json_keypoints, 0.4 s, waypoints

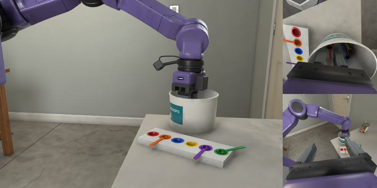R 376 -14 343, 40 84 -38, 91 -42 2, 94. L 610 175 34, -4 -5 -100, 54 84 -6, 27. Camera 543 -497 262, -8 97 -24, 100 8 -1
{"right": {"points": [328.3, -114.1, 388.2, 324.4, 10.3, 341.8, 427.7, -37.7, 344.2]}, "left": {"points": [615.4, 180.0, 153.3, 622.6, 194.4, 32.1, 597.4, 154.8, 35.0]}}

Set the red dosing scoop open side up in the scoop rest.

{"right": {"points": [328.5, -114.1, 388.1, 324.5, 10.3, 341.8, 427.9, -37.7, 344.2]}, "left": {"points": [614.3, 177.4, 142.0, 621.4, 191.8, 20.8, 596.9, 151.8, 23.7]}}
